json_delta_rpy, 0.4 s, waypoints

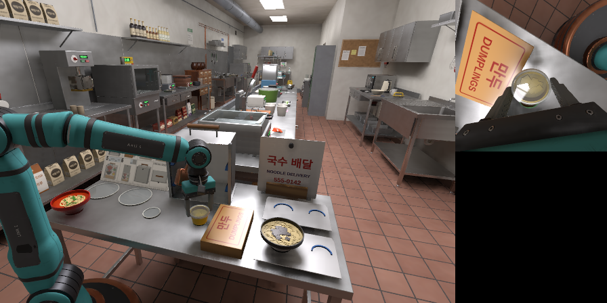R 217 -498 121, 0 1 -100, -50 87 1, 75. Base. Camera -495 -644 634, 93 6 -36, 6 -100 1

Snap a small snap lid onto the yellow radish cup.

{"arm": {"position": {"x": -31.4, "y": -157.0, "z": 32.5}, "rotation": {"roll": -0.4, "pitch": -0.2, "yaw": 0.0}, "grip": 0.60}}
